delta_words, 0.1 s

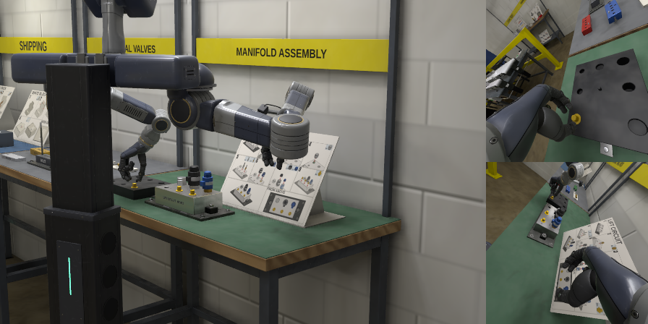R 93 372 1993, 0 100 -1, -45 0 89, 43, tips 15 18 124, 24 75 125, 6 76 125, -10 40 66, -22 39 59. L -387 497 2387, 0 100 0, 96 0 -27, 25, tips 15 -27 124, 24 -67 125, 6 -67 126, -10 -40 66, -21 -39 59. Base. Camera 571, 0 18 98, 100 0 0

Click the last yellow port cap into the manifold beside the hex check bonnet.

R tipaway 0 close 1t500500500m500500500r500500499l500500499 L right 2 down 9 away 1 close 1t500500500i500500501r500500500l500500500 B500500500
